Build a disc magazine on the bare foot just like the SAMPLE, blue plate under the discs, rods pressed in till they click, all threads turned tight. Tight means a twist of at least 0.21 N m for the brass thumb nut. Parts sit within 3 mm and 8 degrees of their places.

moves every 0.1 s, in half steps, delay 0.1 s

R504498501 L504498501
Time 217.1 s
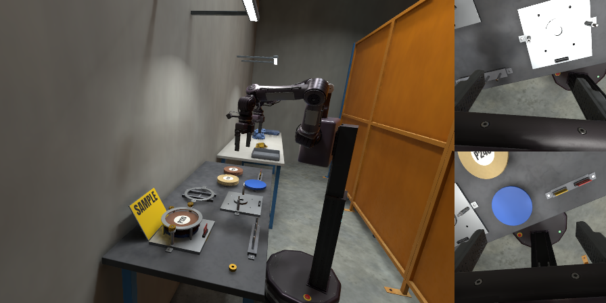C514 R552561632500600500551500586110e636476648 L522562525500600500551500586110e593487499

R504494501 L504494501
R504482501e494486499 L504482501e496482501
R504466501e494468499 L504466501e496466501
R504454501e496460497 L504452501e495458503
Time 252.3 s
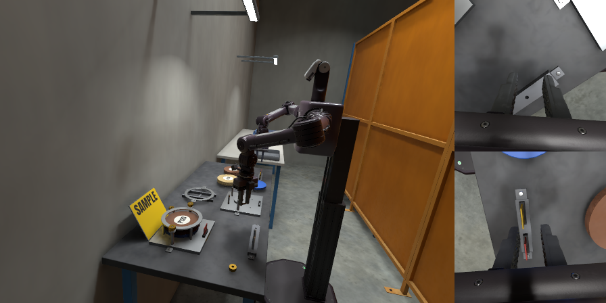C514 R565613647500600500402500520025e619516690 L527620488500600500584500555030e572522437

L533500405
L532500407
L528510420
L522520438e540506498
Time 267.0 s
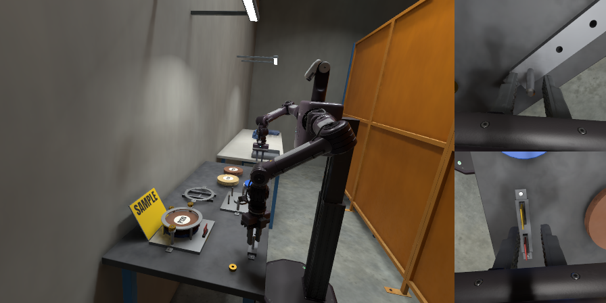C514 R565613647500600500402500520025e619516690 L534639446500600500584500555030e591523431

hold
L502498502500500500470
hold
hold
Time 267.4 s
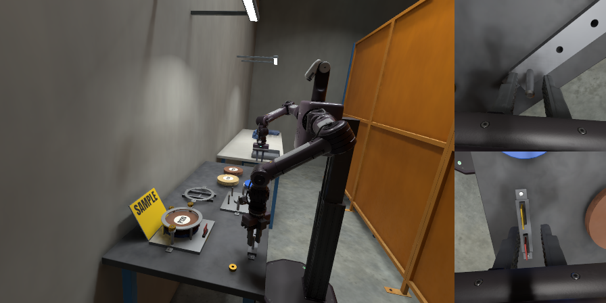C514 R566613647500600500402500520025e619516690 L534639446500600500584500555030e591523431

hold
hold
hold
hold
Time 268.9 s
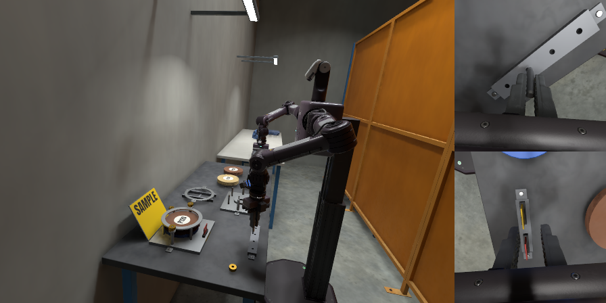C514 R566613647500600500402500520025e619516690 L536629464500600500584500555009e590523431

L511496602
L511496602e420502529
L511498602e414498537
L507498601e411502545
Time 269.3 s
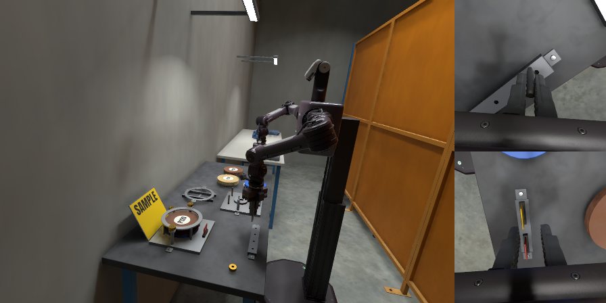C514 R565613647500600500402500520025e619516690 L537629487501600500584500555009e576524436

L511498602e410504556
L511496602
L509496602
L509498600
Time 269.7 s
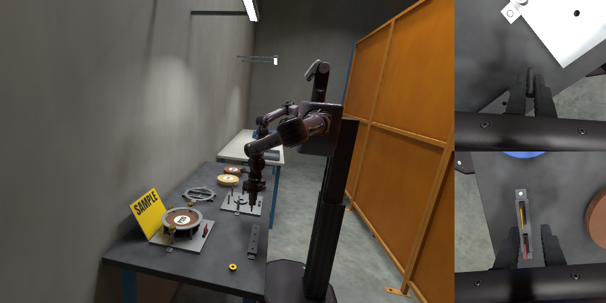C514 R565613647500600500402500520025e619516690 L539629510500600500584500555009e556524448

L509504590
L510510576
L505522544e470512549
L503530516
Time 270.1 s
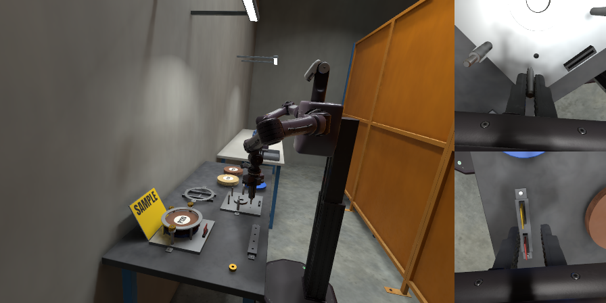C514 R565613648500600500402500520025e619516690 L540630531501600500584500555009e541528464

L502520500
hold
hold
hold
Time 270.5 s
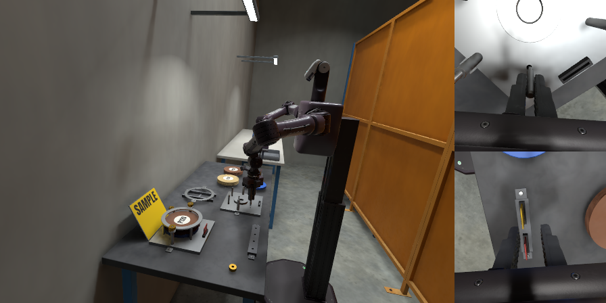C514 R565613647500600500402500520025e619516690 L541634533500600500584500555009e540530467

hold
hold
hold
L502500498
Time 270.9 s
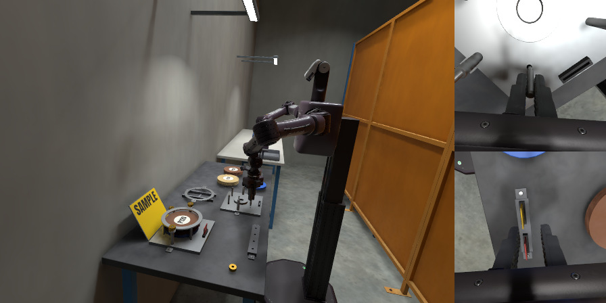C514 R565613647500600500402500520025e619516690 L541634533500600500584500555009e540530467

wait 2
L502498498
hold
L502502498
L502506498
L501508496
L501510496
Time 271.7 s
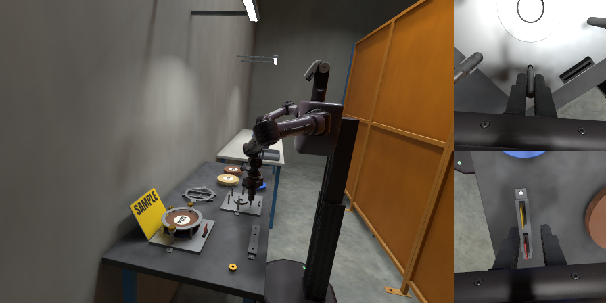C514 R565613647500600500402500520025e619516690 L541635532501600500584500555009e540530467

L502510498
L502508500
L502510500
L502514500
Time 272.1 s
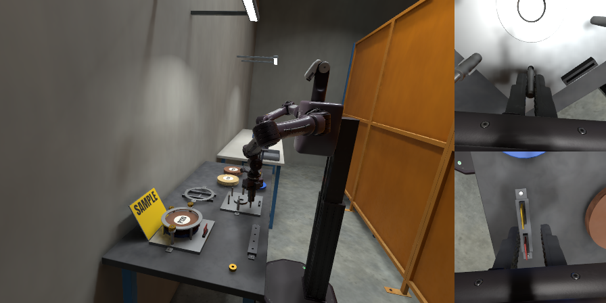C514 R566613647500600500402500520025e619516690 L541637532500600500584500555009e540531468

L502518498
L503522495
L505524495
L505524493
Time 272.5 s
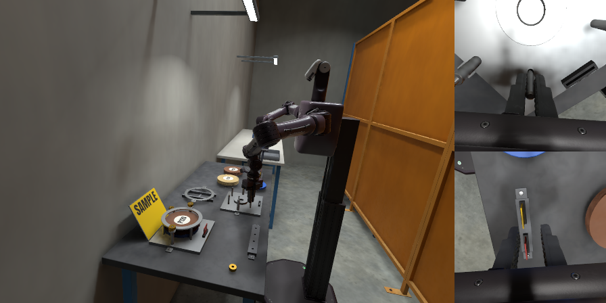C514 R566613648500600500402500520025e619516690 L540638533500600500584500555010e540532468

L507520492
L507516492
L507510492
L507506492
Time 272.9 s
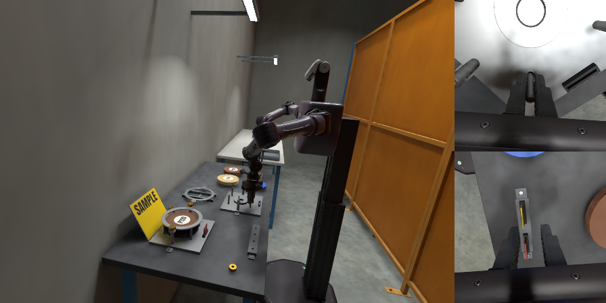C514 R566613648500600500402500520025e619516690 L540639533499600500584500555009e540533468

L507502492
L507498492
L505496493
hold
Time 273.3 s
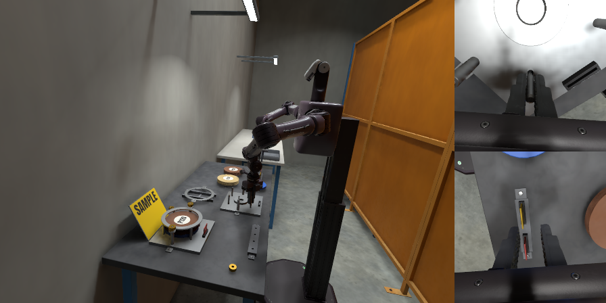C514 R565613648500600500402500520025e619516690 L540639532500600500584500555009e540533468

L502496500
hold
hold
L502490498
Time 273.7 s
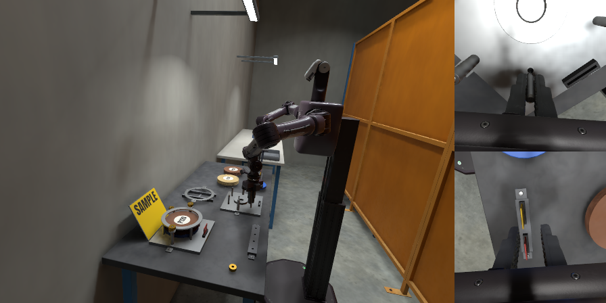C514 R565613647500600500402500520025e619516690 L541639532500600500584500555009e540532468

L502480498
L502476498
L502480500
L502488500
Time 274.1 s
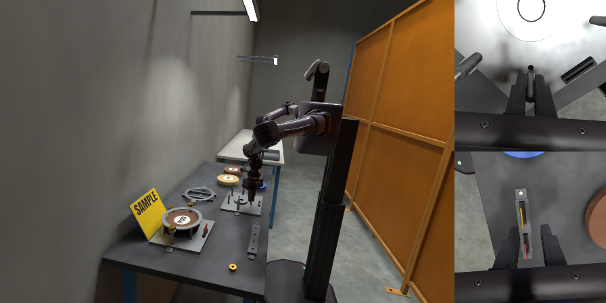C514 R565613647500600500402500520025e619516690 L541635532500600500584500555009e540531467

hold
hold
hold
L502504498
L502508498
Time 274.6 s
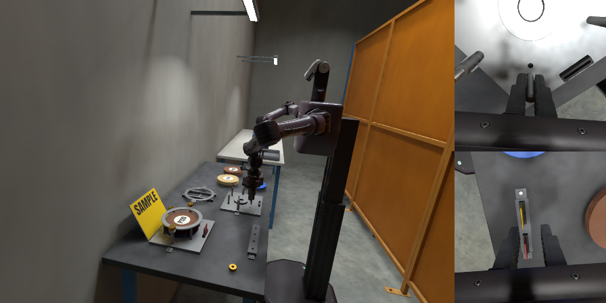C514 R565613647500600500402500520025e619516690 L541634532500600500584500555009e540530467

L502510500
L502510500
L502510498
L502510498
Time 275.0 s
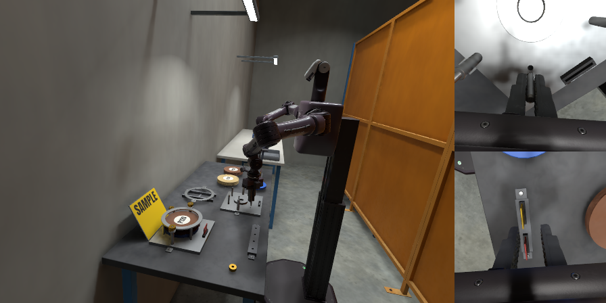C514 R565613647500600500402500520025e619516690 L541636532500600500584500555009e540531467

L502510500
L502510500
L502510500
L502510500e495500507
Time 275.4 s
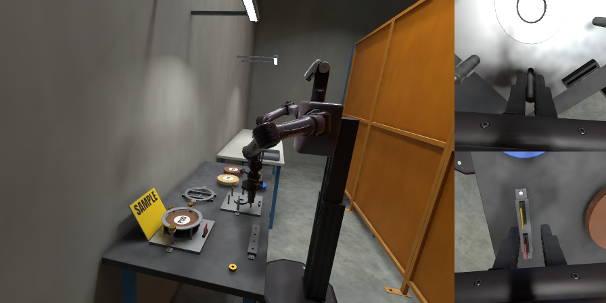C514 R565613647500600500402500520025e619516690 L541639532500600500584500555009e540533468

L502510498
L502516498
L502520498
L502498498
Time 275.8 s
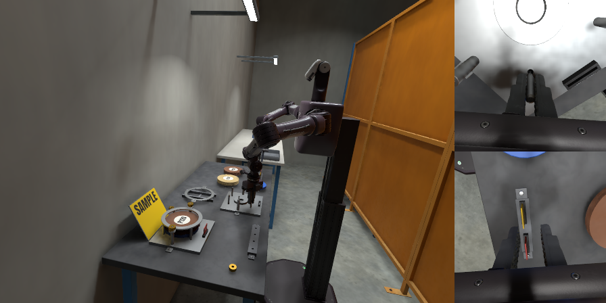C514 R566613648500600500402500520025e619516690 L540639532500600500584500555010e539532468

hold
hold
hold
hold
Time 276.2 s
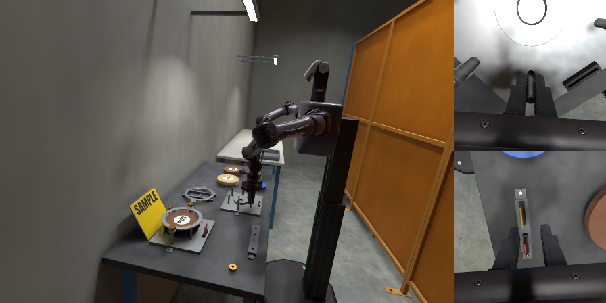C514 R565613647500600500402500520025e619516690 L540639532501600500584500555009e540533468

hold
L502488498
L500480498
L502486498
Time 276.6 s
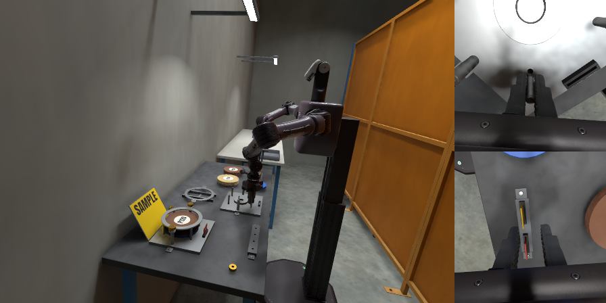C514 R566613648500600500402500520025e619516690 L541638532500600500584500555009e540532468

hold
hold
hold
L502502500502500502500
L502506500505500505500
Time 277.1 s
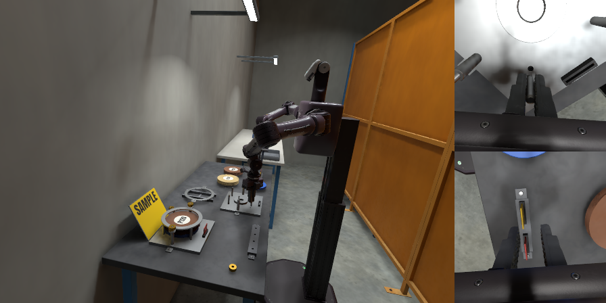C514 R566613647500600500402500520025e619516690 L541637532500600500584500555009e540531467

L503508497508500507500
L505508495507500505500
L503508495
L502508498502500502500
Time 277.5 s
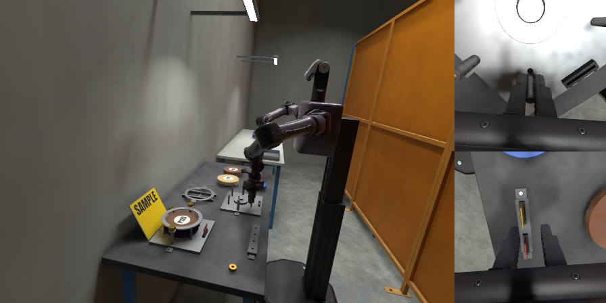C514 R565613647500600500402500520025e619516690 L541638532497600504584500555009e542532464

L502508500
L502510500
L502512500
L502518500
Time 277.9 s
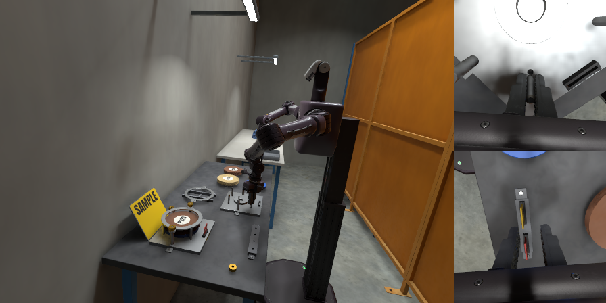C514 R566613647500600500402500520025e619516690 L541640532496600505584500555009e543533464

L502522500
L503524497
L505524495
L505524493
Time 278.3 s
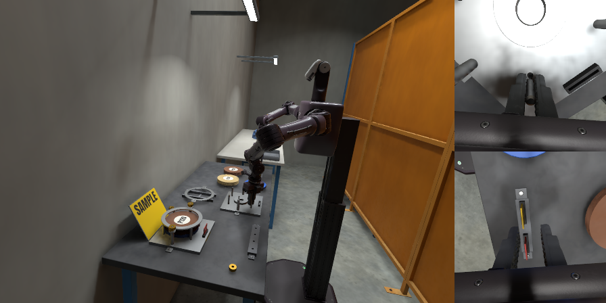C514 R566613648500600500402500520025e619516690 L540641533496600506584501555010e542534464

L507524492
L502498498500500500500
hold
hold
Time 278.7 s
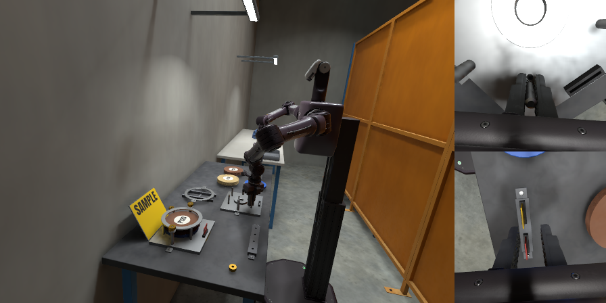C514 R566613648500600500402500520025e619516690 L541642533496600505584500555010e542534464

hold
hold
hold
L502490498
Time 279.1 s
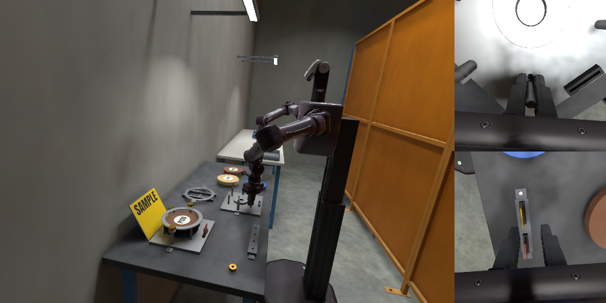C514 R565613647500600500402500520025e619516690 L540642533496600506584500555009e543534464

L500480498
L500476498
L502478500
L504486499
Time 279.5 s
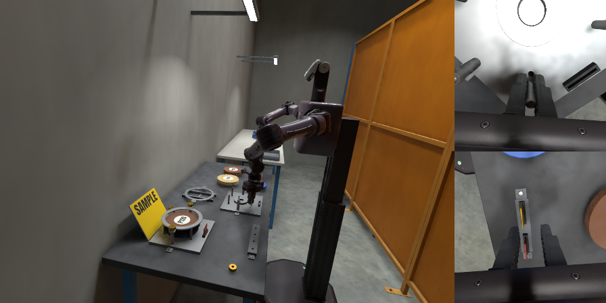C514 R565613647500600500402500520025e619516690 L540638532496600506584500555009e543533463

hold
hold
hold
L502502500
L502506498
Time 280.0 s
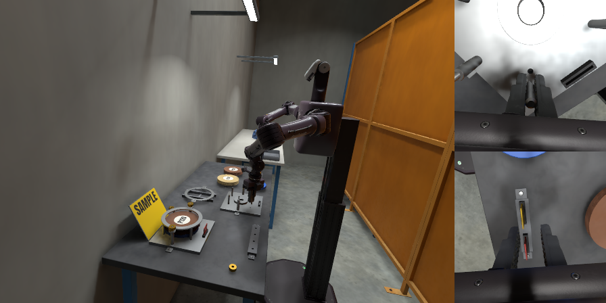C514 R565613647500600500402500520025e619516690 L540637532496600506584500555009e543532463

L502510498
L503510497
L503510497
L502510498
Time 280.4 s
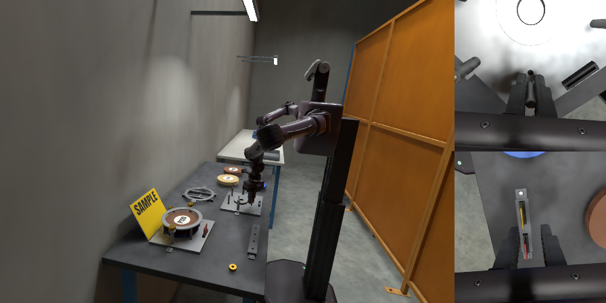C514 R565613647500600500402500520025e619516690 L541639532496600506584500555009e543533463

L502510498
L503510497
L503510497
L503510497
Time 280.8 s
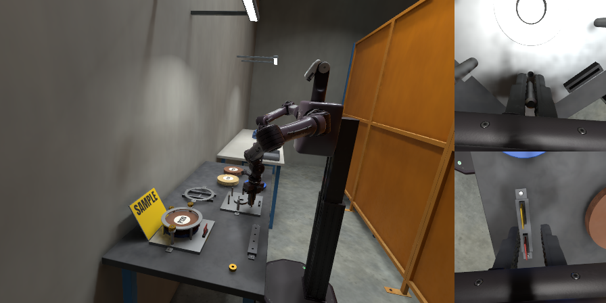C514 R565613647500600500402500520025e619516690 L541641532496600506584500555009e543534463

L502510498
L502508498
L502512498
L502516498
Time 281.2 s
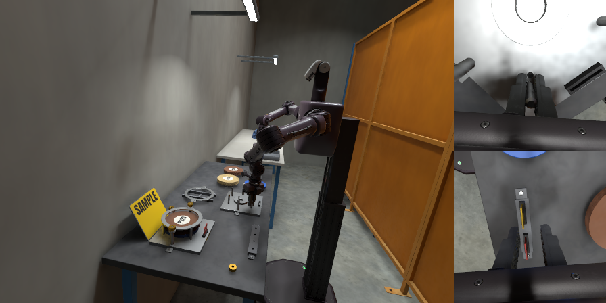C514 R566613647500600500402500520025e619516690 L541643532496600506584500555009e543535463

R500500498 L502520498
L502524498e495506507
L503524495
L505522493
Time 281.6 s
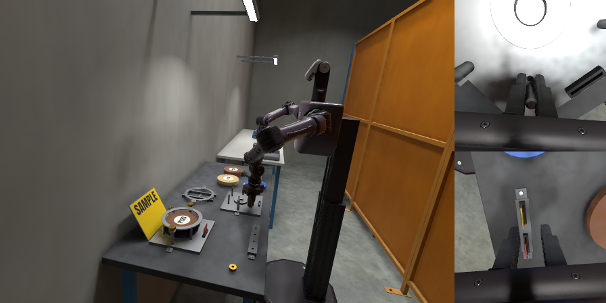C514 R566613648500600500402500520025e618516690 L540644533495600506584501555010e543536464

L506524491
L506524491
L508524490
L499500496500500500500
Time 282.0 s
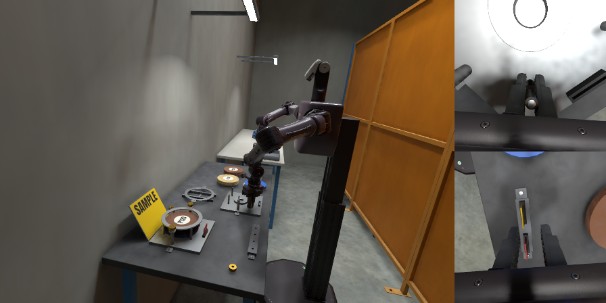C514 R566613648500600500402500520025e619516690 L540646533495600506584500555009e542536465

hold
L500500500
hold
hold
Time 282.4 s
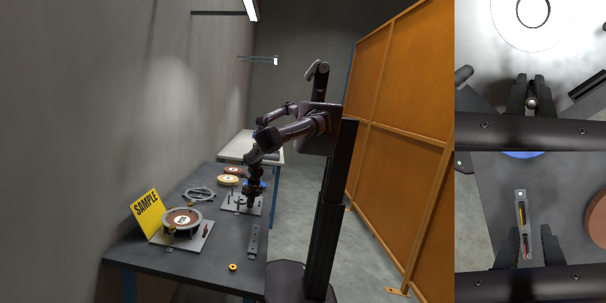C514 R565613647500600500402500520025e619516690 L540646533496600506584500555009e542536465

hold
L502490500
L502478498
L502474498
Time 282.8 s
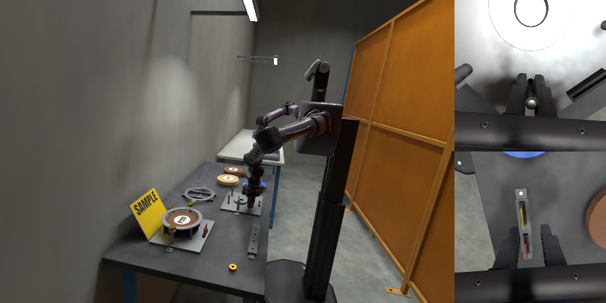C514 R565613647500600500402500520025e619516690 L540645533496600506584500555009e542536465

L502476498
hold
hold
hold
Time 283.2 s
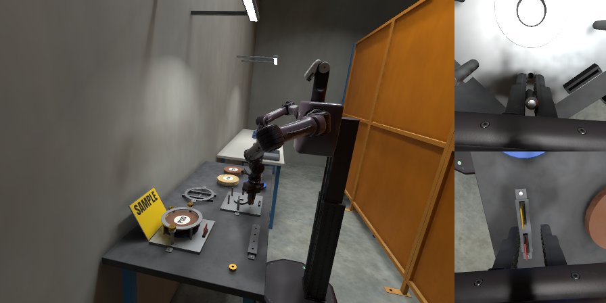C514 R565613647500600500402500520025e619516690 L540640533496600506584500555009e543534463

L502498500
L502498498
L495498487500508500500
L490498473500516500500
L485500458498522500500
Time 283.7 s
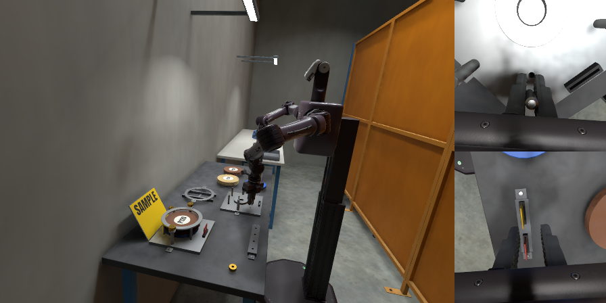C514 R565613647500600500402500520025e619516690 L540640532496600506585500553009e543534463

L481500447498528500500e519480472
L477498441498532498500e520478471
L477498439496534499500e522484471
L477500439496534501500e523486473
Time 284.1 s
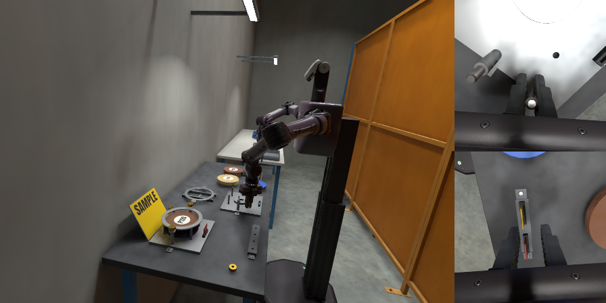C514 R565613647500600500402500520025e619516690 L535640521497600505594501534009e548530456

L477500439496534501500e521482473
L477498439496534499500
L477498439496534499500
L477500439498534498500e526504478
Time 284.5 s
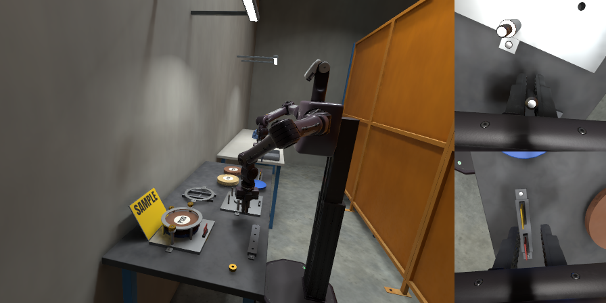C514 R565613647500600500402500520025e619516690 L530640508499600503600501508009e553526450

L480500445498532498500
L485504458496528501500
L490510471498520500500
L494520483498510500500
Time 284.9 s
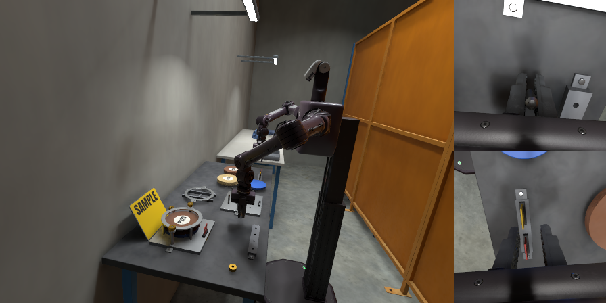C514 R565613647500600500402500520025e619516690 L525641496500600501599500483009e558526446

L498526488
L499528494
L502526498502500500510
L502514500502500500509
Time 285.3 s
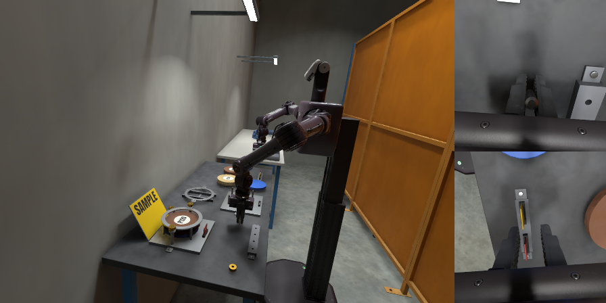C514 R565613647500600500402500520025e619516690 L524646493500600500598500479009e557528447

L502502500500500502500
hold
hold
hold
